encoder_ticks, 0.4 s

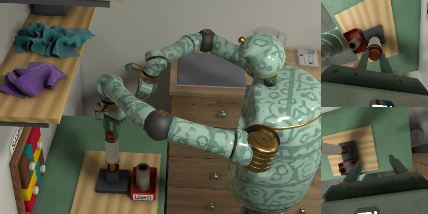R joints 98 32 -87 97 -133 98 22, 552 -120 262, 33 8 -94, 24 -97 0, 80. L joints 107 10 -104 57 -107 105 -99, 587 85 258, 0 1 -100, 93 -36 -1, 31. Torso joints 363. Base. Camera 64 1539 1481, 19 -79 -58, -97 -25 3
3168,2417,1056,3157,536,3161,2301,80,3266,2163,866,2698,825,3241,926,31,363,0,0,2048

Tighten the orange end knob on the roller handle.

3168,2418,1056,3158,536,3161,2301,80,3281,2156,832,2693,868,3222,403,1,363,0,0,2048
